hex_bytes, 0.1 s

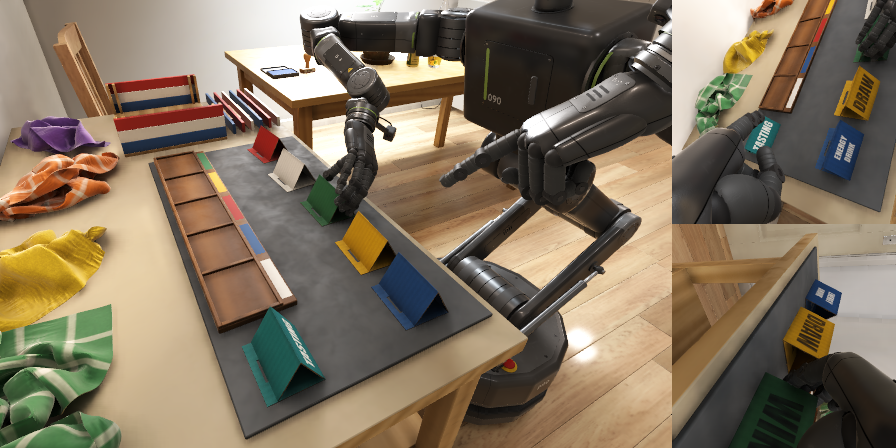R 7 386 641, -63 70 -34, 48 1 -88, 87, tips 15 -2 124, 21 102 125, 4 98 125, -12 95 122, -28 96 106. L 216 214 332, 8 100 -2, 98 -9 -20, 0, tips 26 -83 87, 27 -144 97, 5 -40 64, -10 -38 58, -21 -38 54. Base. Camera 1162, 1 58 81, 100 -2 0

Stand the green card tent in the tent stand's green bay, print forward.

7DB8007DC8008008003F4800800800800800800800800800800800800800800800800800800800800800FFF800800800800800800800800800800800800800800800800800800
